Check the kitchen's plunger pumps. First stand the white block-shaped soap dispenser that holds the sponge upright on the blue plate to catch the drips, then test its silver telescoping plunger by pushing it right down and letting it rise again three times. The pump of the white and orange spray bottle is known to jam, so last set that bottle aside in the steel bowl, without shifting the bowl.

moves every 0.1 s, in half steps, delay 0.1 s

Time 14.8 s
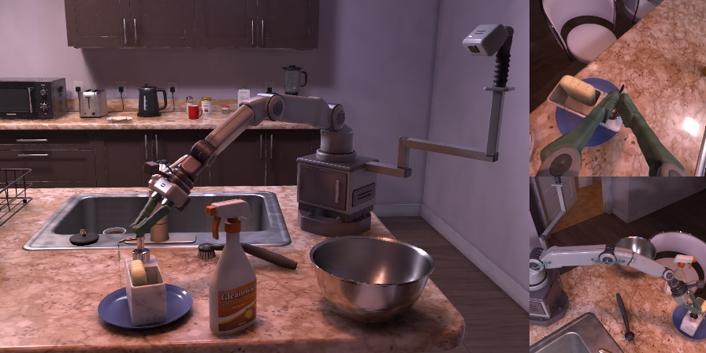C515 R430606525438569463450501586000

hold
hold
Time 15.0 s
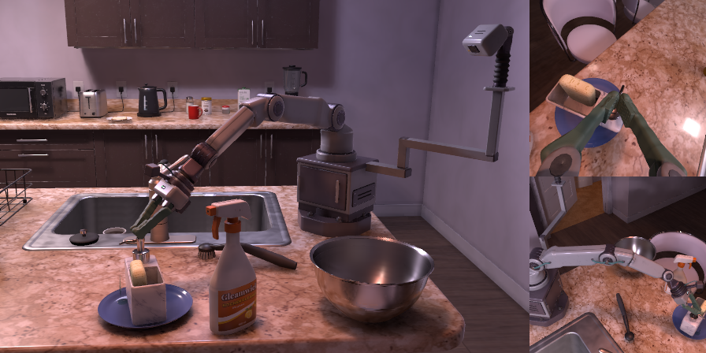C515 R430607525438569463450501586000

R504514502
R502494503
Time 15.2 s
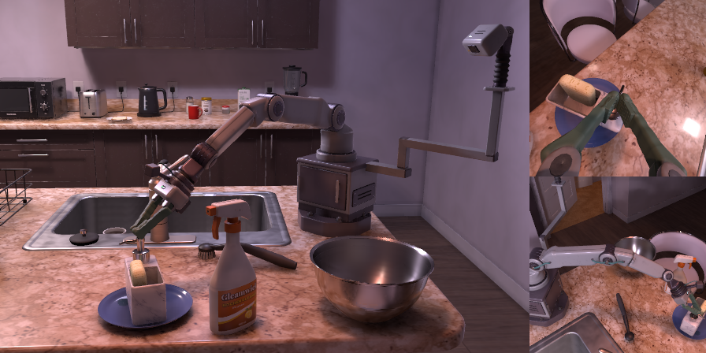C515 R430607525438569463450501586000

R501482502
R501480502
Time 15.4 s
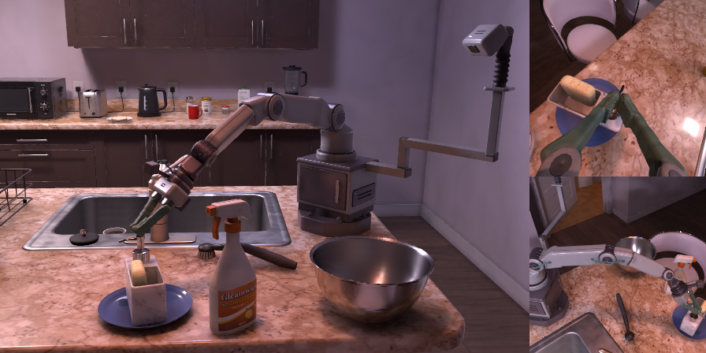C515 R430604525438570463450501586000

R500484500
R500496500
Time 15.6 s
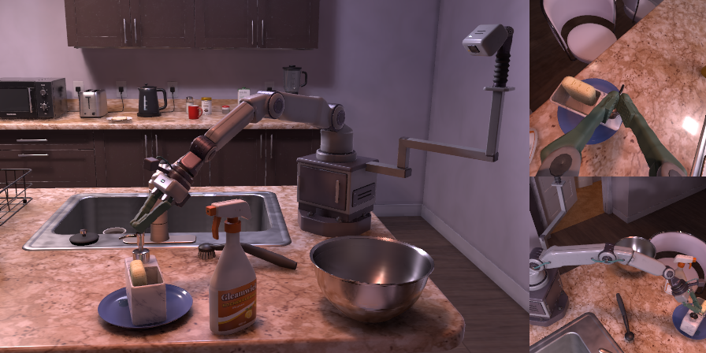C515 R430603525439570464450501586000

R501522502
R501540502
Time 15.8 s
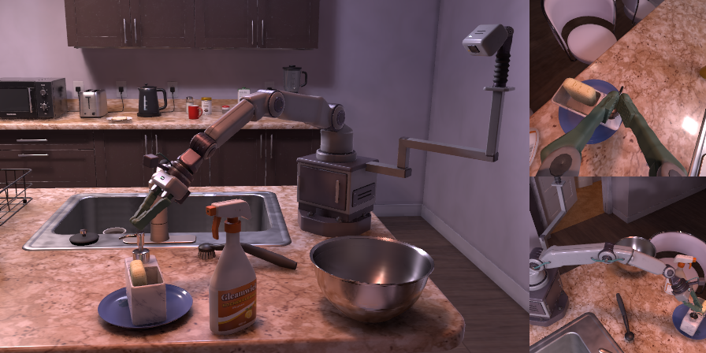C515 R430602525439570464450501586000

R501542502
R502544503
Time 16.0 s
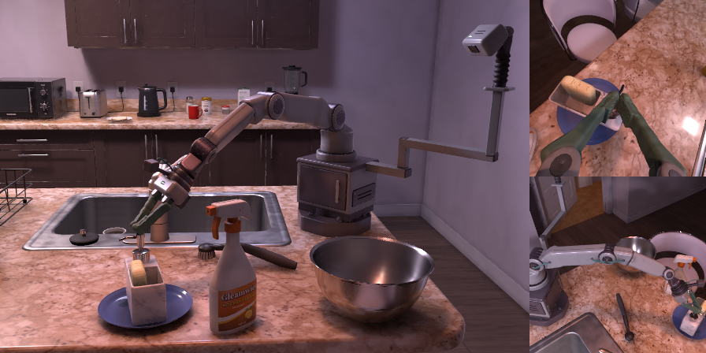C515 R430606525438570463450501586000

R503538505
R505534504
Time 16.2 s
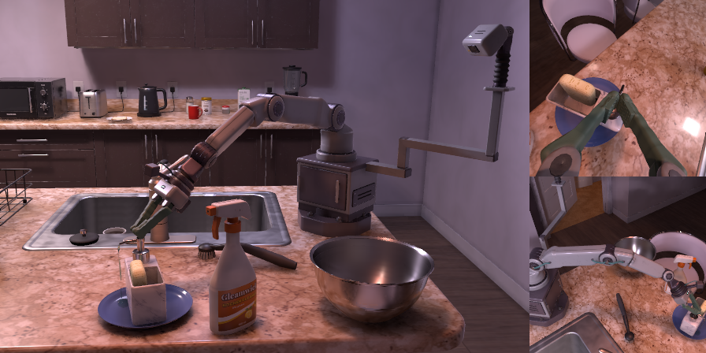C515 R430607525438569463449501586000

hold
hold
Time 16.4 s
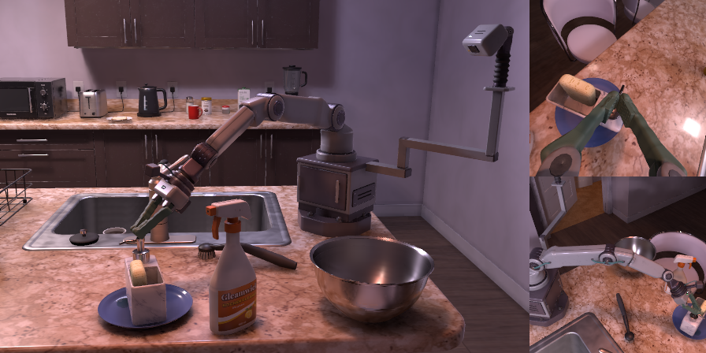C515 R430607525438569463449501586000

R502514503
R501494502
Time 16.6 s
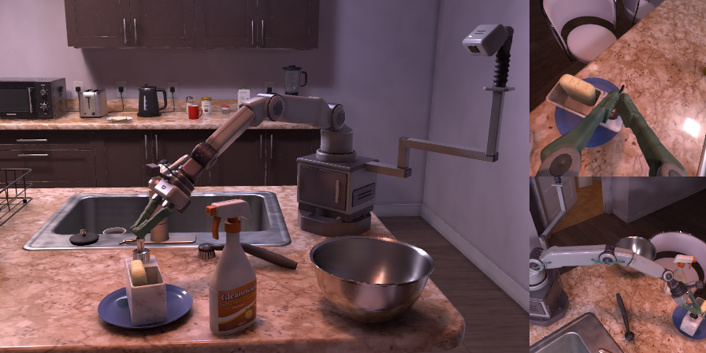C515 R430607525438569463449501586000

R501480502
R500478500
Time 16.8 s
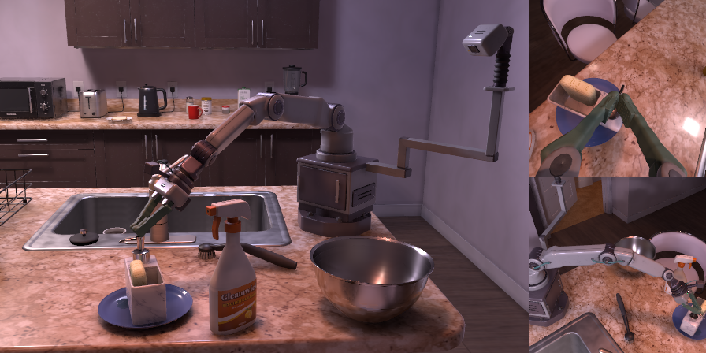C515 R430605525438570463450501586000

R500486500
R499496498
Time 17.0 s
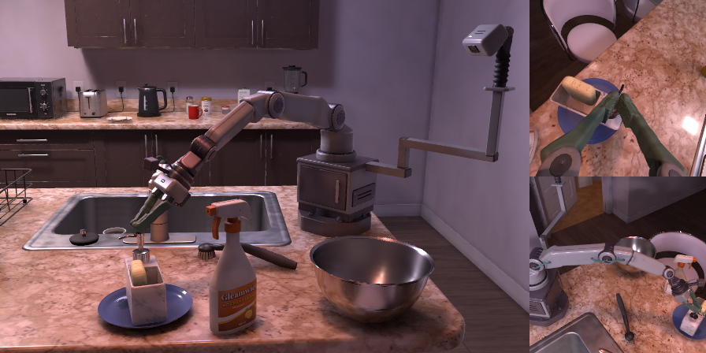C515 R430602525439570464450500586000

R500520500
R501538502
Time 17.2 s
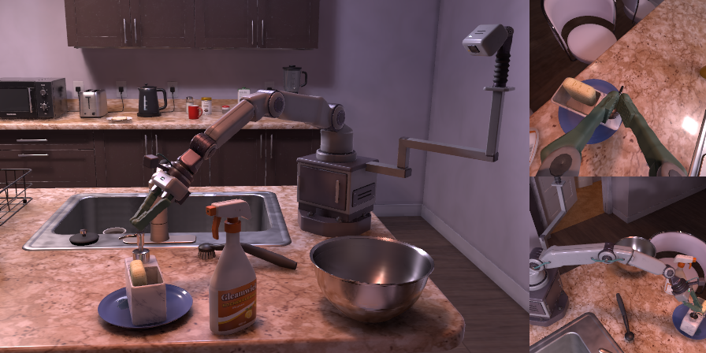C515 R430602525439570464450501586000

R502542503
R503544505
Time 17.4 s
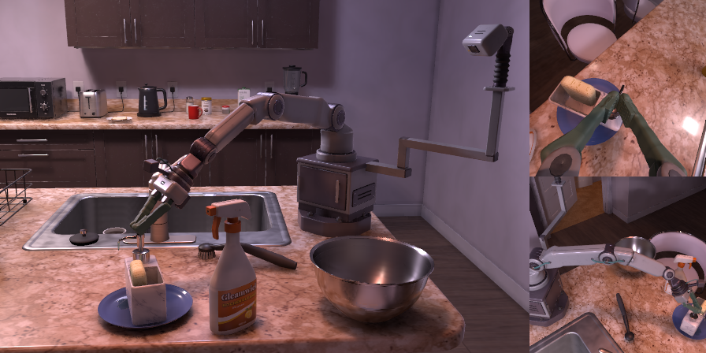C515 R430605525438570463450501586000

R503538505
hold
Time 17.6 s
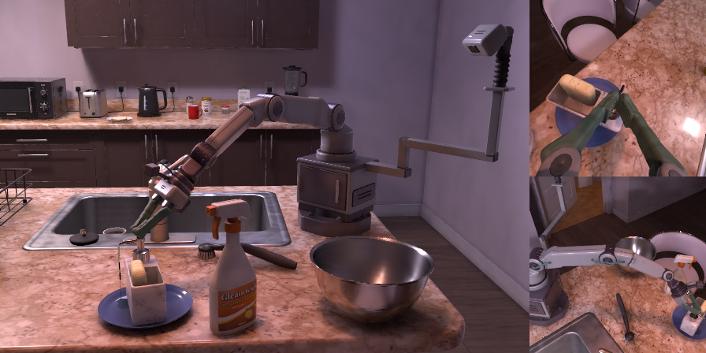C515 R430607525438569463449501586000

hold
R505512504
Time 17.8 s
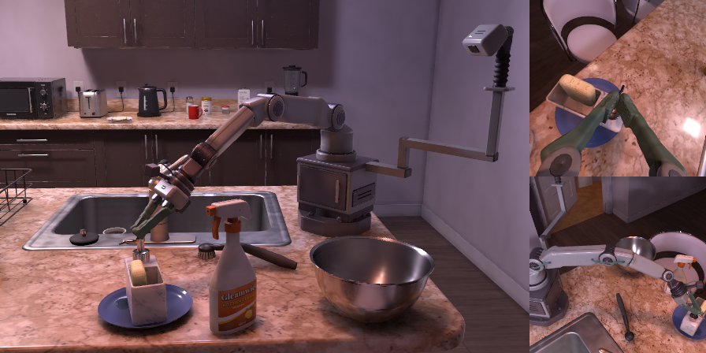C515 R430607525438569463449501586000

R509484506
R525450505
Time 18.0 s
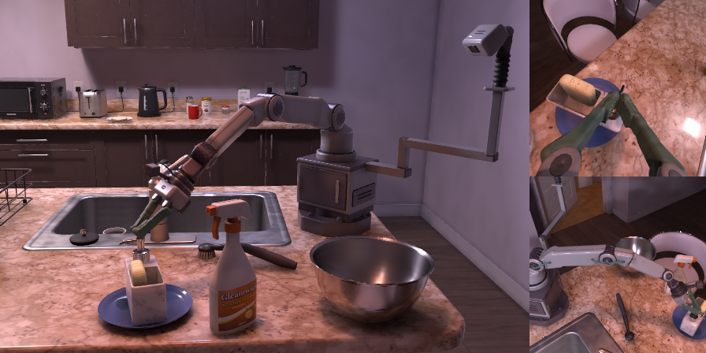C515 R430605525438569463449501586000

R540422503502500496500
R561406499504498495500
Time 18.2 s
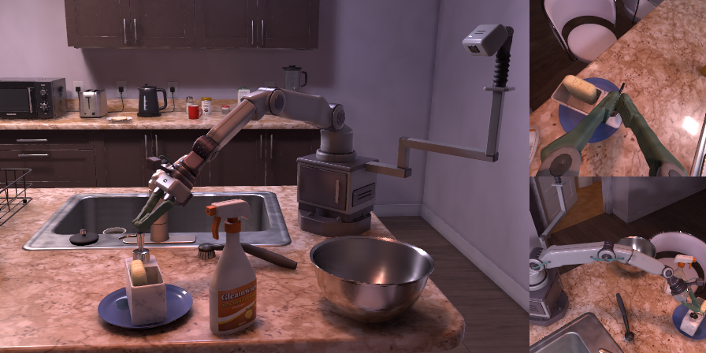C515 R434599526439570463450501586000

R581410500506498494515
R590416499506496494500
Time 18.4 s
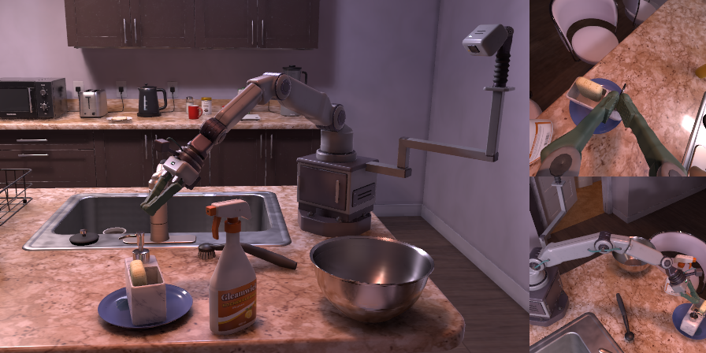C515 R438591526440571464449501586000

R592420495506496494534
R598432487506494494500
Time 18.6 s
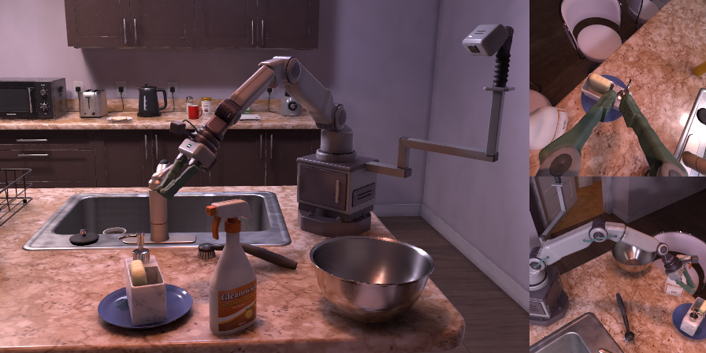C515 R450580525442573464448500585019

R606444477506492494529
R610460465505488492500
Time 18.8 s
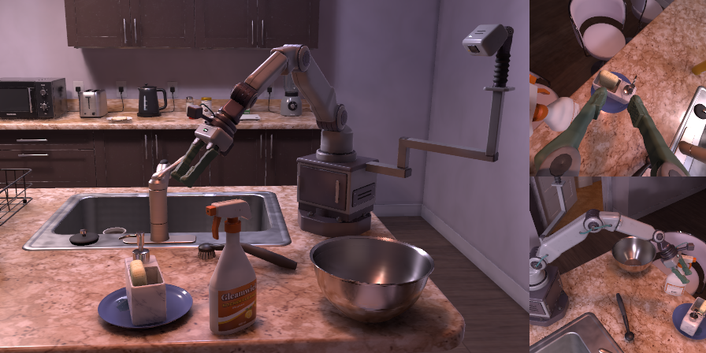C515 R458575524444575465446500584036

R608474454503486493514
R602488448502486496500
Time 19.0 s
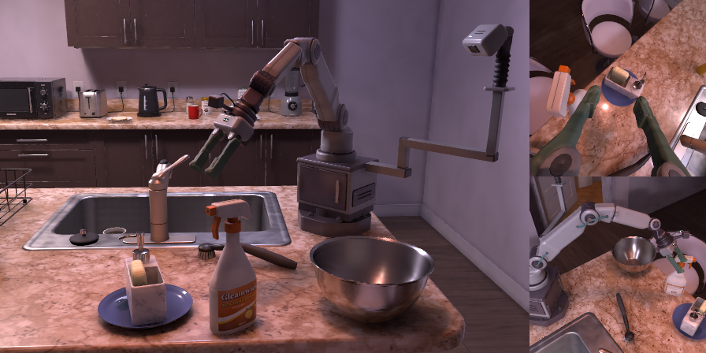C515 R470570520447577464443499582056

R592500450502488496500
R569508460502490496500
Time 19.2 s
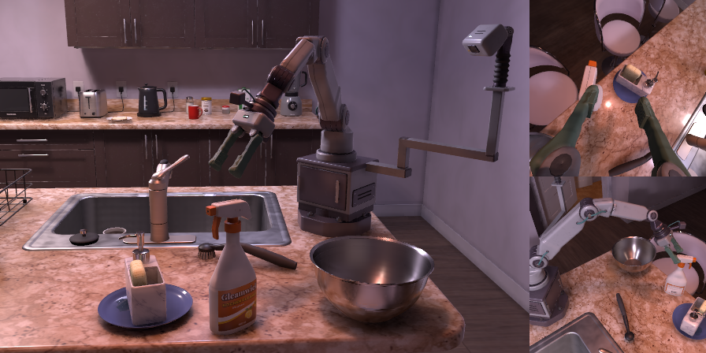C515 R484568513451578461438499578060

R544506472501492497500
R521504484
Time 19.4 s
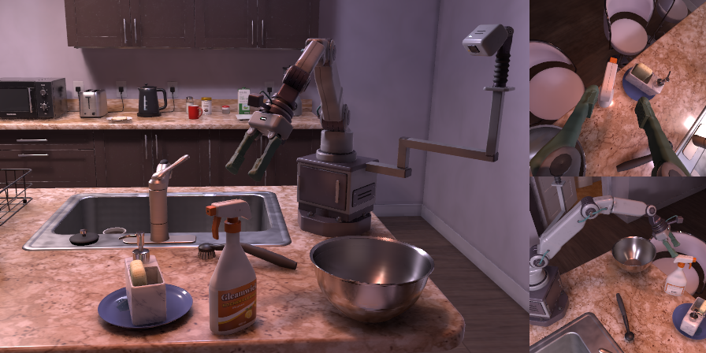C515 R490569509453579460435500576060

R507502496
hold
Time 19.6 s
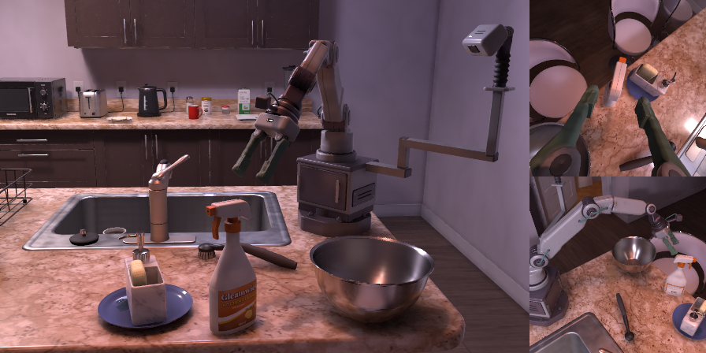C515 R492570508453579460435500576060

hold
R490514492
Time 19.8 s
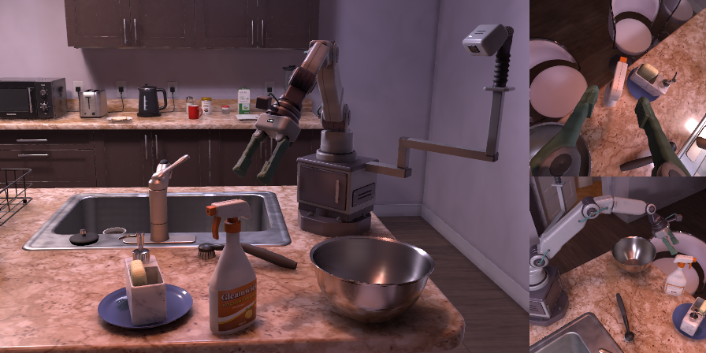C515 R492570508454579460434500576060

R479530482
R470544476
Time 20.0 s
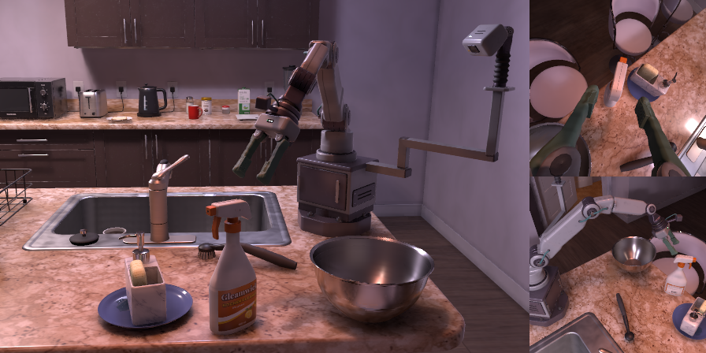C515 R491572507454579460434500576060

R467550474
R469550475
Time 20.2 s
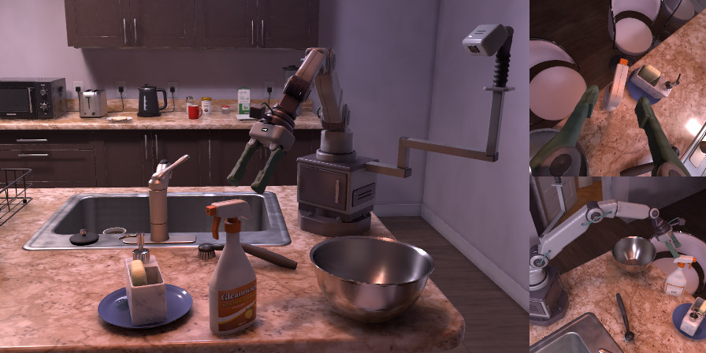C515 R488575505454579460435500576060

R475544476
R479532482
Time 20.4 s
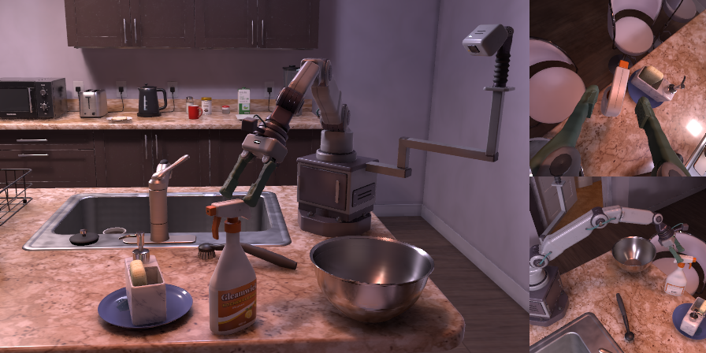C515 R485581502454579460435500576060

R485522488
R493512493
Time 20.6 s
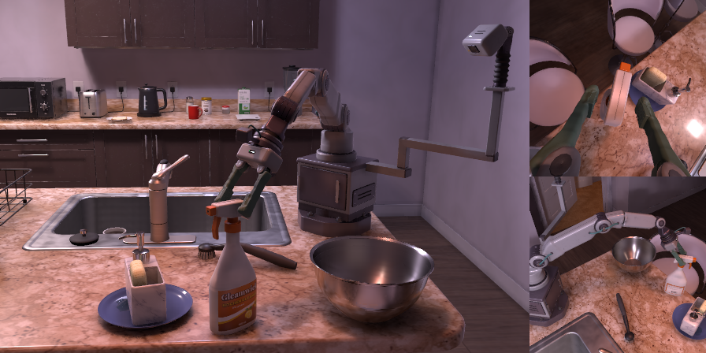C515 R482585500454579460435500576060

R498504497
hold
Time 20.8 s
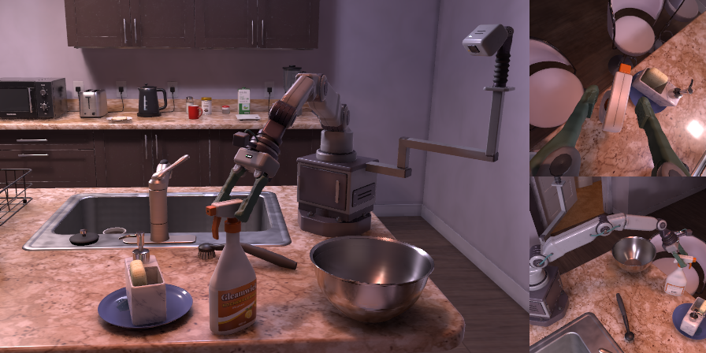C515 R481586500454579460435500576060

R500500500500500500460
R500500500500500500460
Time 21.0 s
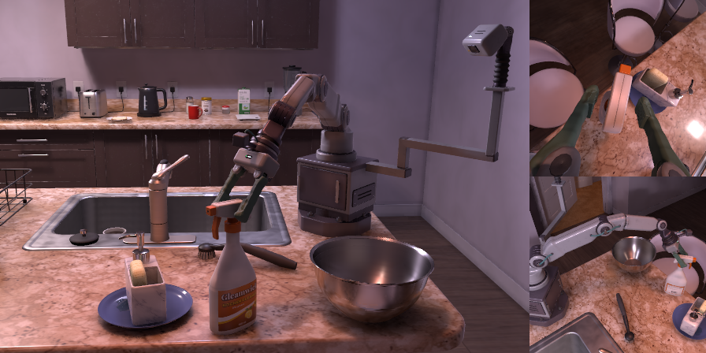C515 R481586499454579460435500576060

R500500500500500500460
R500500500500500500460
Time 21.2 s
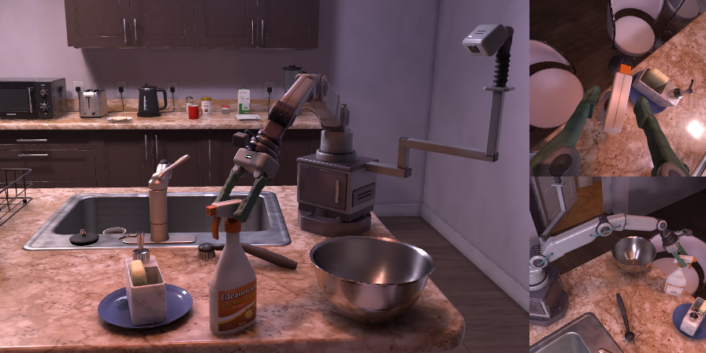C515 R481586499454579460435500576048

R500500500500500500471
hold
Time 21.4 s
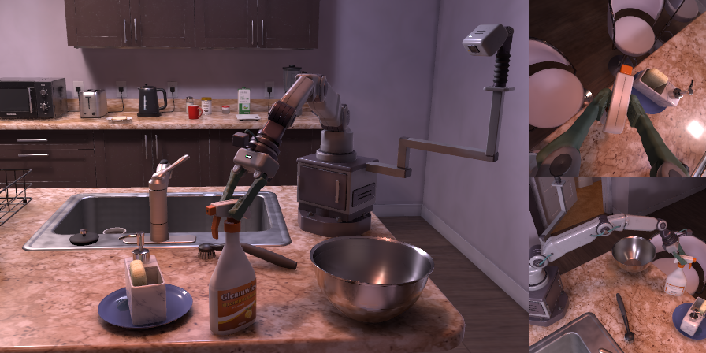C515 R481586499454579460435500576023

hold
hold
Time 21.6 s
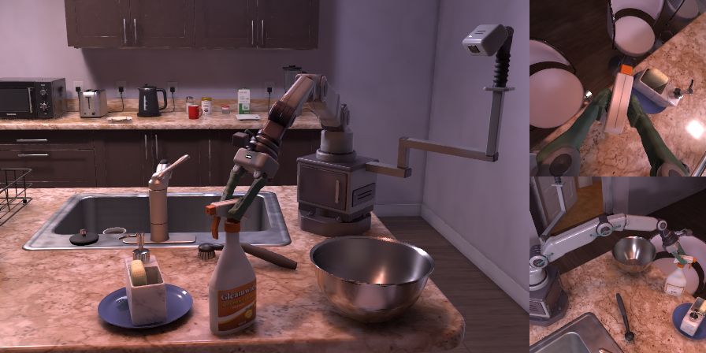C515 R481586499454579460435500576023

hold
hold
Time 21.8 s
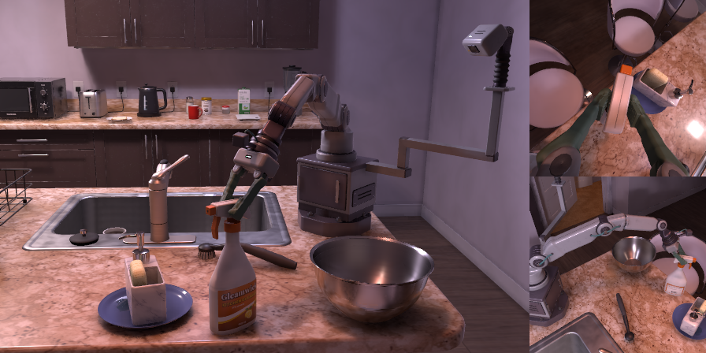C515 R481586499454579460435500576023

R506480501
R510456501
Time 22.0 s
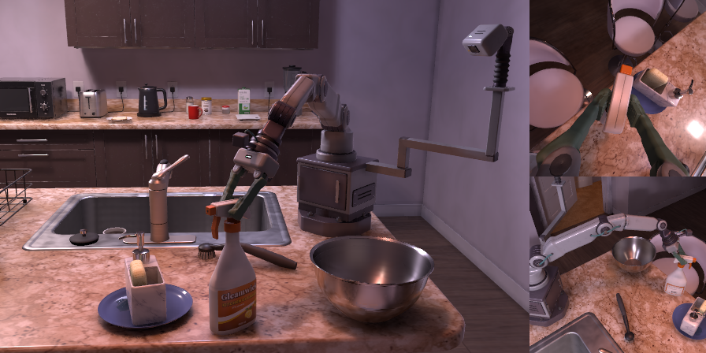C515 R481586499454579460435500576023

R514416500498496501500
R518394503497492502500
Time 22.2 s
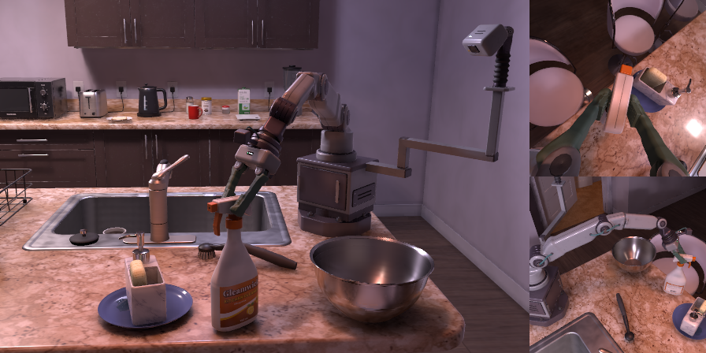C515 R483581500454580461434500575023

R528376506497490502500
R536376508498488501500
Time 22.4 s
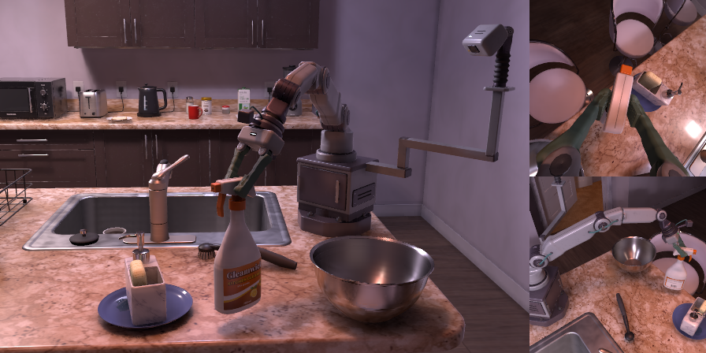C515 R485569500455579459432500573023

R554390510497484502500
R571412514497482502500
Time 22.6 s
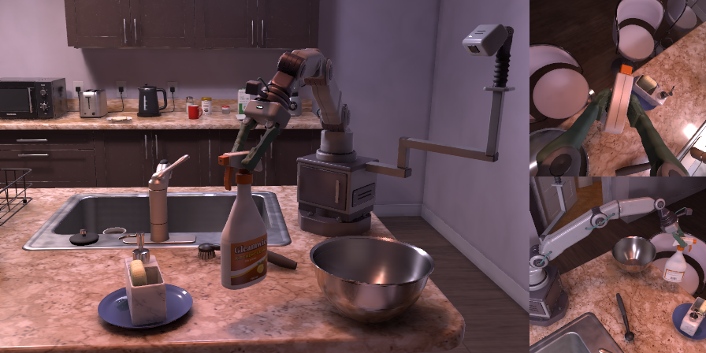C515 R488559501457579457430500571023

R580442517498482501500
R578466518500482500500
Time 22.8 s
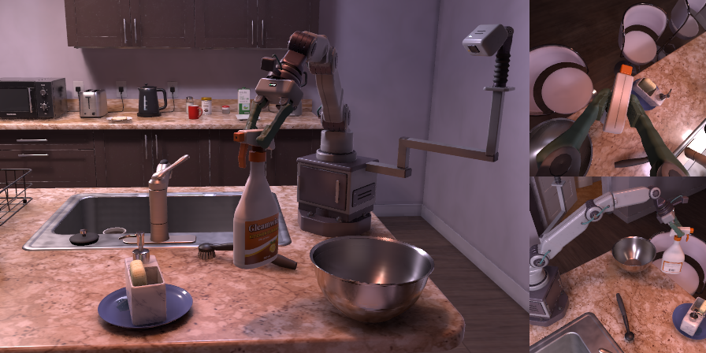C515 R496550502459579454425500566023

R586482519500482500500
R592490521502482499500
